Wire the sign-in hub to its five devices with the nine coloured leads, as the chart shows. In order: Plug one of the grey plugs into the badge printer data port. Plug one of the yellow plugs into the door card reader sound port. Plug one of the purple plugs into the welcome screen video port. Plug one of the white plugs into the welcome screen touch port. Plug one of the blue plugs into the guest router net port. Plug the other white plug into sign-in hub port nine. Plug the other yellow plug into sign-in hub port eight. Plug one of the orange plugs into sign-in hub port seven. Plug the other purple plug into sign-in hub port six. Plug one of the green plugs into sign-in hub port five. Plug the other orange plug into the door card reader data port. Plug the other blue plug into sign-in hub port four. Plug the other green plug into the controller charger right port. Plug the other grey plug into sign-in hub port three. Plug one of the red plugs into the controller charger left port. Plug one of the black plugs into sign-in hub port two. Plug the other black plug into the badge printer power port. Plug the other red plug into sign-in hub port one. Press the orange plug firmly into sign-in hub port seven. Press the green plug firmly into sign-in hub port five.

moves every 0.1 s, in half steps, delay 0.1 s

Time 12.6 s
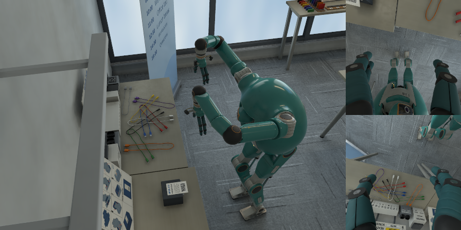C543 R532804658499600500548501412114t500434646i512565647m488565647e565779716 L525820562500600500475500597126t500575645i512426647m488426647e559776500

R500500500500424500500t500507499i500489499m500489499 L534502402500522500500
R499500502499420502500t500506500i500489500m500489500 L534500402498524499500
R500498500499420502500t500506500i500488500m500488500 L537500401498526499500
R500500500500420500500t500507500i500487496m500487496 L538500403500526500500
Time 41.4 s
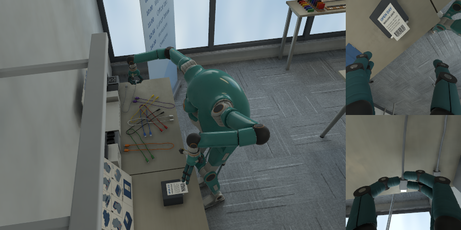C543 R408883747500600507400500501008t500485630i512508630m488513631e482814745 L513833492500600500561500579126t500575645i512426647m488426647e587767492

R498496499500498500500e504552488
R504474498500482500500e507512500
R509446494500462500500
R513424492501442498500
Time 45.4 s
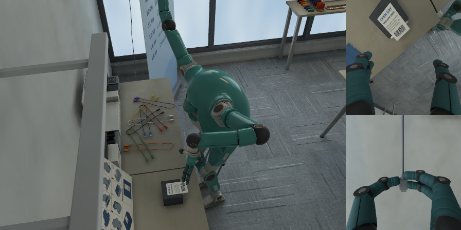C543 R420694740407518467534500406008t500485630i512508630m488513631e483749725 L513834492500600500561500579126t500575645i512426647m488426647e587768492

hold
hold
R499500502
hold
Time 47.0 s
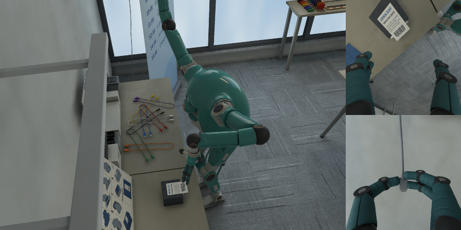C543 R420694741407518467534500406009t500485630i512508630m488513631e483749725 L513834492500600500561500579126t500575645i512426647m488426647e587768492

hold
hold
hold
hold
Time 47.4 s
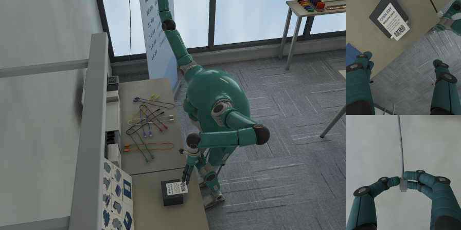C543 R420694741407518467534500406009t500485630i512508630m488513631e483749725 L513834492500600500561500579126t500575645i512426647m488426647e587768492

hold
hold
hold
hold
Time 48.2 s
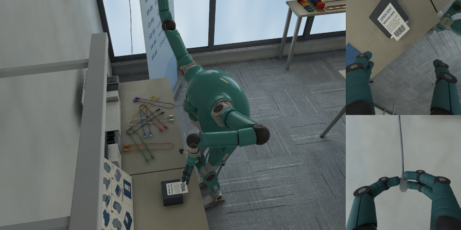C543 R420694741407518467534500406009t500485630i512508630m488513631e483749725 L513834492500600500561500579126t500575645i512426647m488426647e587768492

hold
hold
hold
hold
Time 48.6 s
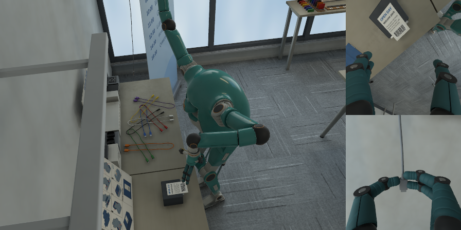C543 R420694741407518467534500406009t500485630i512508630m488513631e483749725 L513834492500600500561500579126t500575645i512426647m488426647e587768492

hold
hold
hold
hold
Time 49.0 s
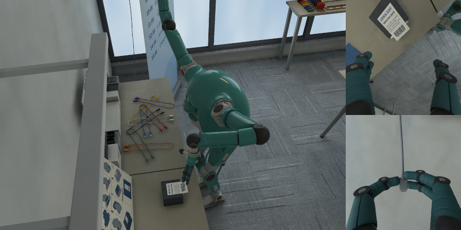C543 R420694741407518467534500406009t500485630i512508630m488513631e483749725 L513834492500600500561500579126t500575645i512426647m488426647e587768492

hold
hold
hold
hold
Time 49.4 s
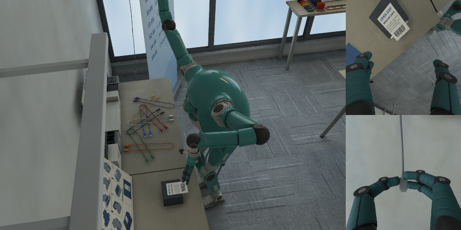C543 R420694741407518467534500406009t500485630i512508630m488513631e483749725 L513834492500600500561500579126t500575645i512426647m488426647e587768492

hold
hold
hold
hold
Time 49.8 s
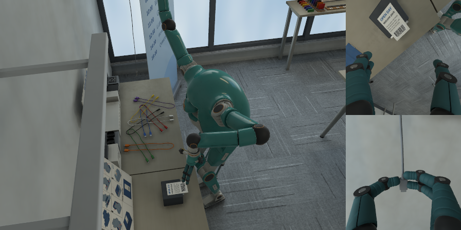C543 R420694741407518467534500406009t500485630i512508630m488513631e483749725 L513834492500600500561500579126t500575645i512426647m488426647e587768492

hold
hold
hold
B500498503
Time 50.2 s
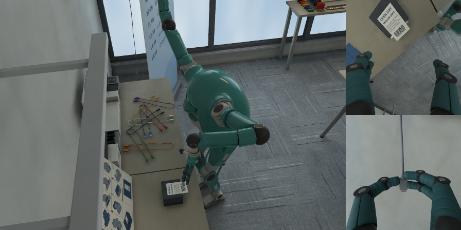C543 R420694741407518467534500406009t500485630i512508630m488513631e483749725 L513834492500600500561500579126t500575645i512426647m488426647e587768492

B498495512
B495490523
B493485535
B491480545
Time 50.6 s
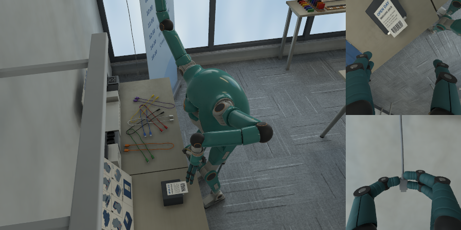C543 R414694737409518462538500408009t500485630i512508630m488513631e480749725 L519834493500600500557500582126t500575645i512426647m488426647e592768495

B489476555
B488473562
B487470569
B486468573
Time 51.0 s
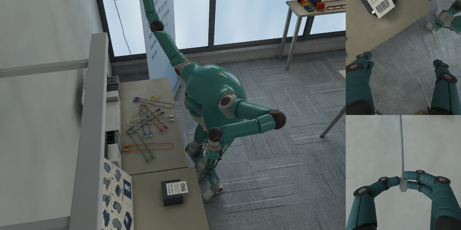C543 R396694724417518447554500416009t500485630i512508630m488513631e464749724 L542834502500600500542500591126t500575645i512426647m488426647e611768515

B485466576
B486466577
B486467576
B486468574
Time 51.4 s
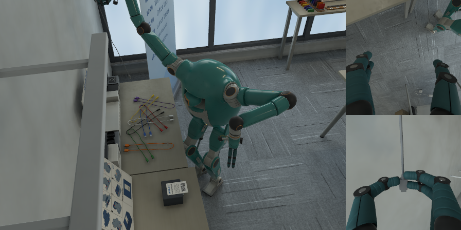C543 R376694703431518429572500430008t500485630i512508630m488513631e442749718 L568833520500600499520501598126t500575645i512426647m488426647e633767548

B487470569
B488473562
B489476555
B491479547
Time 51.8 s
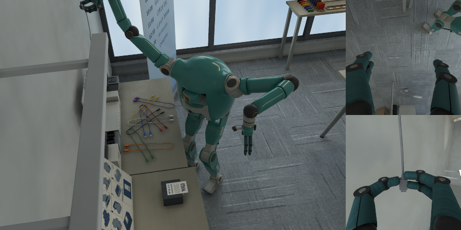C543 R362694680447518417584500446008t500485630i512508630m488513631e424749707 L588833540500600499499501600126t500575645i512426647m488426647e646767582

B493484537
B495489526
B497494514
hold
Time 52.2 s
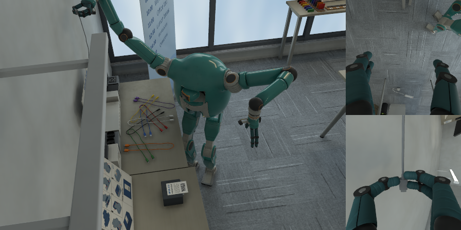C543 R357694667456518412589500455008t500485630i512508630m488513631e414749700 L596833552500600499489501599126t500575645i512426647m488426647e650767602

hold
hold
hold
hold
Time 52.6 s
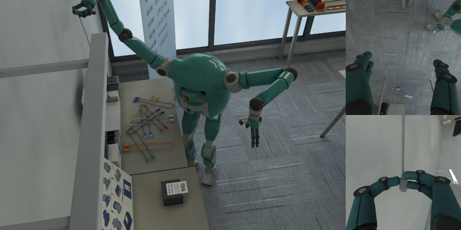C543 R358694667456518412590500455009t500485630i512508630m488513631e414749700 L597834552500600500489500599126t500575645i512426647m488426647e650768603

hold
hold
hold
hold
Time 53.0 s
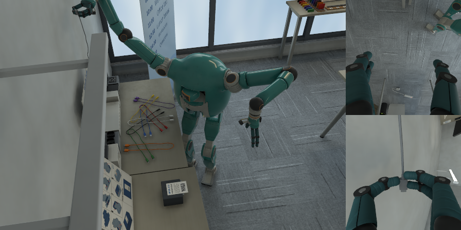C543 R357694667456518412590500455009t500485630i512508630m488513631e414749700 L596834552500600500489500599126t500575645i512426647m488426647e650768603

hold
hold
hold
hold
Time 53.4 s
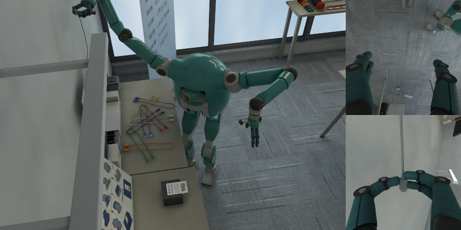C543 R357694667456518412590500455009t500485630i512508630m488513631e414749700 L596834552500600500489500599126t500575645i512426647m488426647e650768603

hold
hold
hold
hold
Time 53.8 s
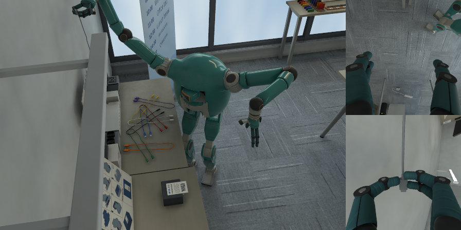C543 R357694667456518412590500455009t500485630i512508630m488513631e414749700 L596834552500600500489500599126t500575645i512426647m488426647e650768603

hold
hold
hold
hold
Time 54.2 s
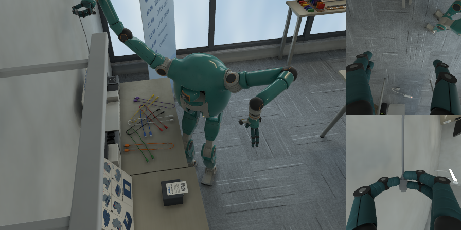C543 R357694667456518412590500455009t500485630i512508630m488513631e414749700 L596834552500600500489500599126t500575645i512426647m488426647e650768603

hold
hold
hold
hold
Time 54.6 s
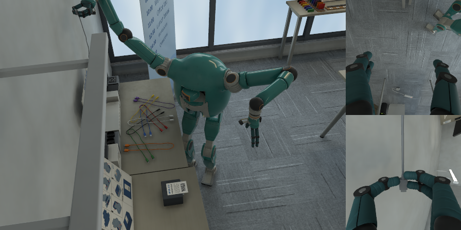C543 R357694667456518412590500455009t500485630i512508630m488513631e414749700 L596834552500600500489500599126t500575645i512426647m488426647e650768603

hold
hold
hold
hold
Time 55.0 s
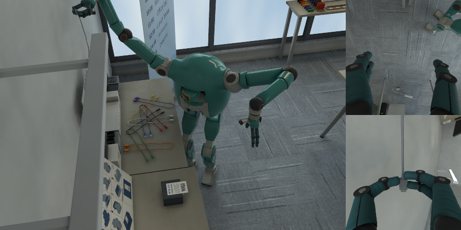C543 R357694667456518412590500455009t500485630i512508630m488513631e414749700 L596834552500600500489500599126t500575645i512426647m488426647e650768603

hold
hold
hold
hold
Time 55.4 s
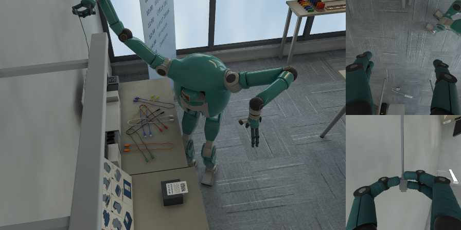C543 R357694667456518412590500455009t500485630i512508630m488513631e414749700 L596834552500600500489500599126t500575645i512426647m488426647e650768603

hold
hold
hold
hold
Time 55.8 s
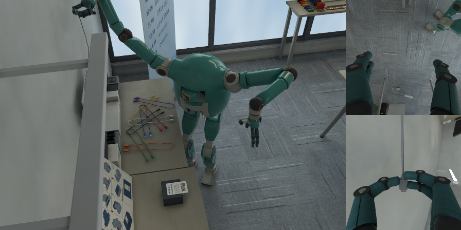C543 R357694667456518412590500455009t500485630i512508630m488513631e414749700 L596834552500600500489500599126t500575645i512426647m488426647e650768603

hold
hold
hold
hold
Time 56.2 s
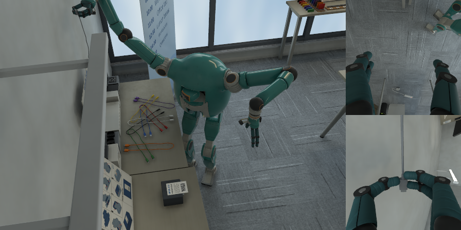C543 R357694667456518412590500455009t500485630i512508630m488513631e414749700 L596834552500600500489500599126t500575645i512426647m488426647e650768603

hold
hold
hold
hold
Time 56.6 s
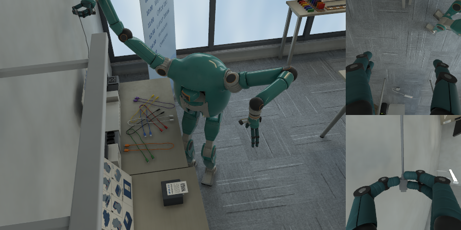C543 R357694667456518412590500455009t500485630i512508630m488513631e414749700 L596834552500600500489500599126t500575645i512426647m488426647e650768603

hold
hold
hold
hold
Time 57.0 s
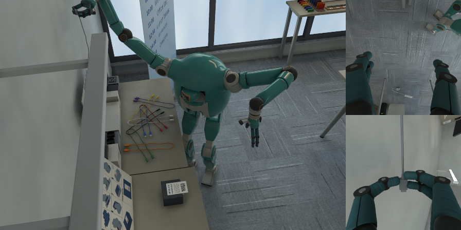C543 R357694667456518412590500455009t500485630i512508630m488513631e414749700 L596834552500600500489500599126t500575645i512426647m488426647e650768603

hold
hold
hold
hold
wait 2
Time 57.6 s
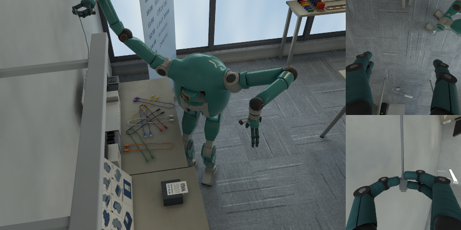C543 R357694667456518412590500455009t500485630i512508630m488513631e414749700 L596834552500600500489500599126t500575645i512426647m488426647e650768603

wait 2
Rt500511494m500490495
Rt500510494i500492496
Ri500493497m500491496e502502511
Rt500509495
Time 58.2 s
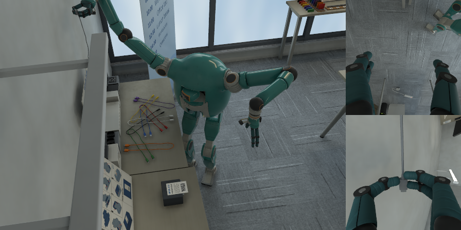C543 R357694667456518412590500456009t500485630i512508630m488513631e414749700 L596834552500600500489500599126t500575645i512426647m488426647e650768603

Re501502513
hold
R499500502t500508495m500492496e502502511
Ri500494497e504502512
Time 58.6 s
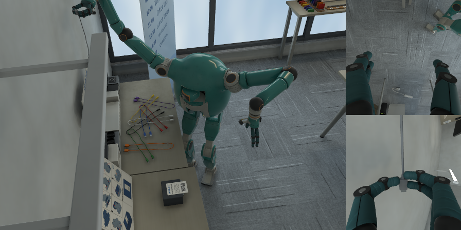C543 R357694667456518412590500456009t500485630i512508630m488513631e414750702 L596834552500600500489500599126t500575645i512426647m488426647e650767603

hold
Re503500509
hold
R501500503e505500511
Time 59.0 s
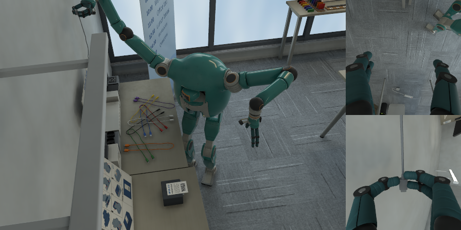C543 R357694667456518412590500456009t500485630i512508630m488514631e415750704 L596834552500600500489500599126t500575645i512426647m488426647e650767603

Re506500512
hold
Re505500511
hold
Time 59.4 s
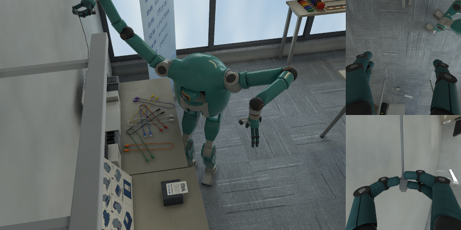C543 R357694667456518412590500456009t500485630i512508630m488514631e416750706 L596834552500600500489500599126t500575645i512426647m488426647e650768603

Re506498512
hold
Re508498513
hold
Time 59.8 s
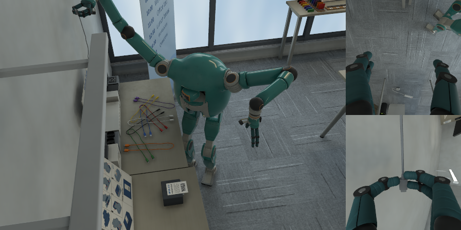C543 R357694667457518412590500456009t500485630i512508630m488514631e417750708 L596834552500600500489500599126t500575645i512426647m488426647e650767603

Re511496512
hold
R501500503e513496514
Re514494515
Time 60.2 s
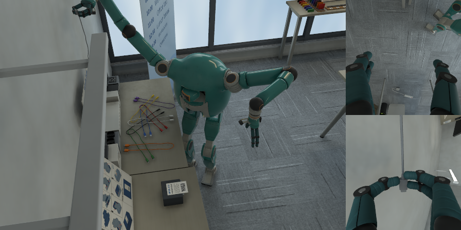C543 R357694667457517412590500456009t500485630i512508630m488514631e419749711 L596834552500600500489500599126t500575645i512426647m488426647e650768603

hold
R500500500500496500500
R501500498500492500500
R508500496500488500500
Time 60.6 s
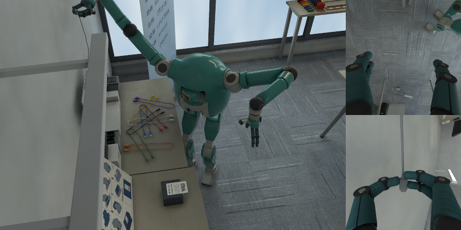C543 R357694667458517411591500458009t500485630i512508630m488514631e421748712 L596834552500600500489500599126t500575645i512426647m488426647e650767603

R515500493500486500500
R524500490500486500500
R537500485500484500500
R551500479501482498500
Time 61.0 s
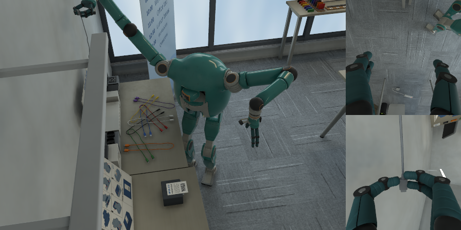C543 R362694665467517407594500467009t500485630i512508630m488514631e421746710 L596834552500600500489500599126t500575645i512426647m488426647e650768603

R565502472501482498500e488528524
R583502465500480500500e481538528
R597502458500478500500e479538517
R612502451500478500500
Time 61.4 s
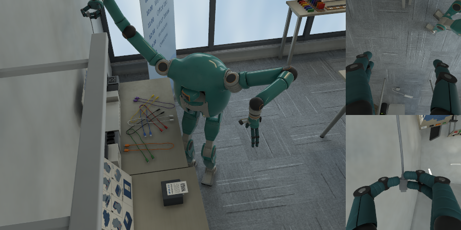C543 R378694658481517403598500481009t500485630i512508630m488514631e418752715 L596833552500600500489500599126t500575645i512426647m488426647e650767603

R625504446501478498500
R635510443501478498500
R641520440500478500500
R641532437498478499500
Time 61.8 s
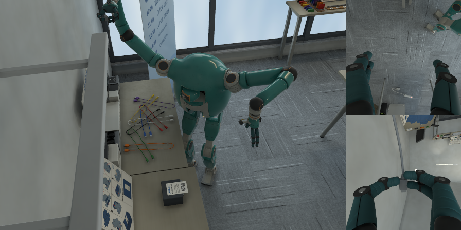C543 R407696645497518402600500497009t500485630i512508630m488514631e413758715 L596834552500600500489500599126t500575645i512426647m488426647e650768603

R641542437498476499500
R640550439500476500500
R633556441501476498500
R620560447499476497500
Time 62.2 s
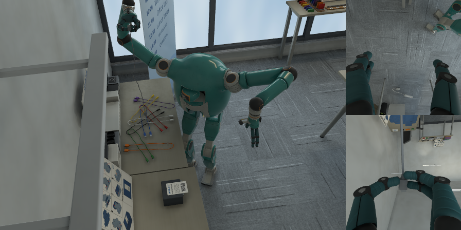C543 R438705632513518402599501513009t500485630i512508630m488514631e409762711 L596834552500600500489500599126t500575645i512426647m488426647e650768603

R606562452498476499500
R592564459500478500500
R577564466501480498500
R561562472501480498500
